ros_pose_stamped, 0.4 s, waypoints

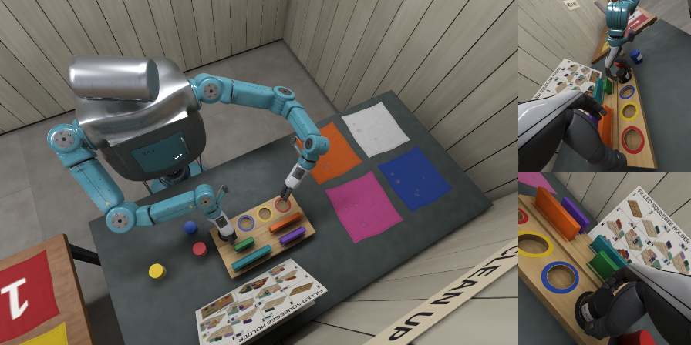R 495 95 865, 0 0 -100, 99 11 -1, 63, tips 15 8 125, 21 85 125, 4 85 125. L 479 382 974, 0 0 -100, -50 87 0, 75, tips 15 -2 124, 21 -92 125, 4 -92 126. Base. Camera 761 25 2016, -34 24 -91, 48 88 6
right_pose: {position: {x: 0.4952, y: 0.0950, z: 0.8655}, orientation: {x: -0.665, y: -0.746, z: 0.002, w: 0.002}}
right_gripper: {position: 0.0626}
right_thumb: {thumb_x: 0.0147, thumb_y: 0.0076, thumb_z: 0.1246}
right_index: {index_x: 0.0212, index_y: 0.0853, index_z: 0.1253}
right_middle: {middle_x: 0.0042, middle_y: 0.0851, middle_z: 0.1252}
left_pose: {position: {x: 0.4794, y: 0.3819, z: 0.9738}, orientation: {x: 0.258, y: -0.966, z: 0.002, w: 0.000}}
left_gripper: {position: 0.0749}
left_thumb: {thumb_x: 0.0146, thumb_y: -0.0018, thumb_z: 0.1245}
left_index: {index_x: 0.0211, index_y: -0.0916, index_z: 0.1252}
left_middle: {middle_x: 0.0038, middle_y: -0.0916, middle_z: 0.1255}
base: {forward: 0.0000, left: 0.0000, turn_left: 0.000}

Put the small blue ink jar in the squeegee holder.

right_pose: {position: {x: 0.4868, y: 0.0819, z: 0.9050}, orientation: {x: -0.681, y: -0.732, z: 0.001, w: 0.002}}
right_gripper: {position: 0.0664}
right_thumb: {thumb_x: 0.0147, thumb_y: 0.0056, thumb_z: 0.1246}
right_index: {index_x: 0.0212, index_y: 0.0874, index_z: 0.1253}
right_middle: {middle_x: 0.0043, middle_y: 0.0867, middle_z: 0.1252}
left_gripper: {position: 0.0751}
left_thumb: {thumb_x: 0.0146, thumb_y: -0.0016, thumb_z: 0.1245}
left_index: {index_x: 0.0210, index_y: -0.0916, index_z: 0.1251}
left_middle: {middle_x: 0.0038, middle_y: -0.0918, middle_z: 0.1255}
base: {forward: -0.0002, left: 0.0000, turn_left: 0.000}
